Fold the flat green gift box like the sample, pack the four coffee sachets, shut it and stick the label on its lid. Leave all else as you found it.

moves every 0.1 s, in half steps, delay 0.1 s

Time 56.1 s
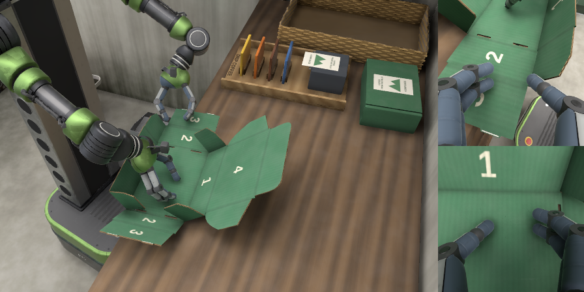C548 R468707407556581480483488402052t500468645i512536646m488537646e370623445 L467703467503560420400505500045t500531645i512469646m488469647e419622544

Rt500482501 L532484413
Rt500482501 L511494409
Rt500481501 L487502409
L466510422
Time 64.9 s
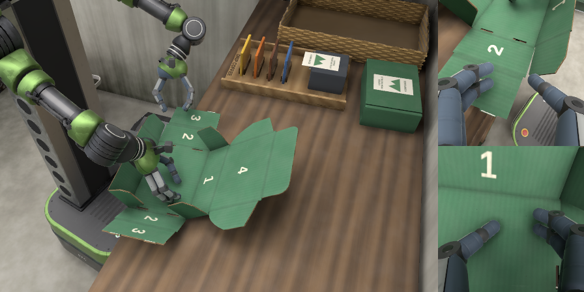C548 R470707407557580482492484402044t500475643i512537646m488537646e373623443 L465700475507563422400504494046t500532645i512469647m488469647e410621545

Rt500463501
Rt500466500
Rt500470500
Rt500476500
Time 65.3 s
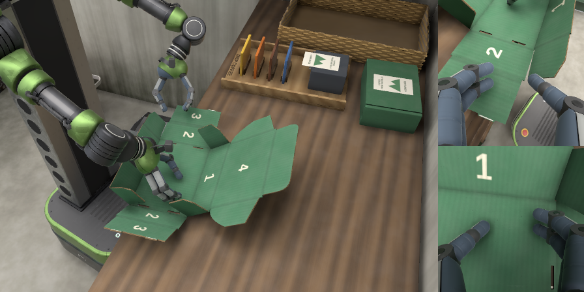C548 R471706407557580483492485401062t500458644i512537646m488537646e373623443 L465700476507563422400504494046t500532645i512469647m488469647e410621545

Rt500481500
Rt500487500
Rt500493501
Rt500499501
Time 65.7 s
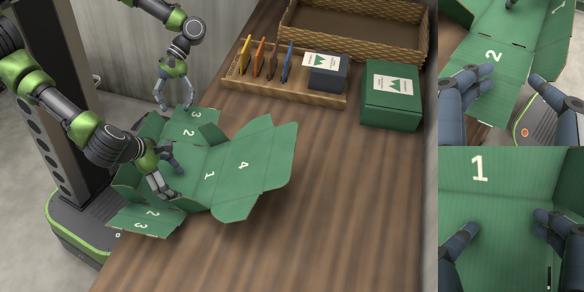C548 R471706408557580485492488401075t500445645i512537646m488537646e373623443 L465700476507563422400504494046t500532645i512469647m488469647e410621545

Rt500503502
Rt500506502
Rt500508502
Rt500511501
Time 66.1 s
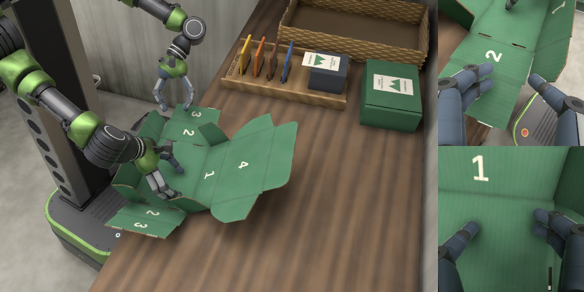C548 R471706408557581486492489401073t500447646i512537646m488537646e374623443 L465700476507563422400504494046t500532645i512469647m488469647e410621545

Rt500513501
Rt500515501
R492532497t500516501
Rt500518501
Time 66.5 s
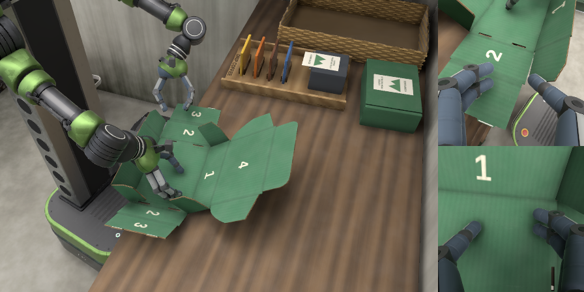C548 R471707409557581487492489401070t500450645i512537646m488537646e374623443 L465700476507563422400504494046t500532645i512469647m488469647e410621545

Rt500520500
Rt500521500
Rt500522499
Rt500524499
